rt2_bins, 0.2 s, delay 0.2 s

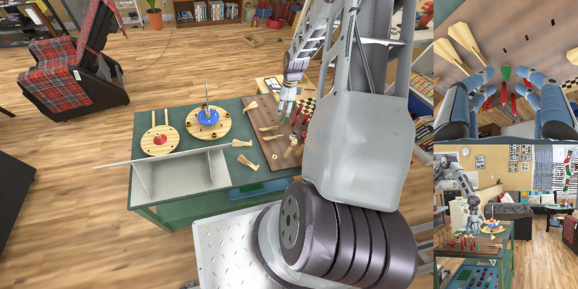R 759 -286 102, -7 -12 -99, 86 -50 0, 36, tips 18 -26 147, 18 26 147, -18 26 147, -18 -26 147. Base. Camera 230 174 703, 55 -13 -82, -22 -98 0

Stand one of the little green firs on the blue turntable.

0 128 128 111 128 128 128 184 128 129 128 128 128 128 128 128 128 128 129 128 128 128 128
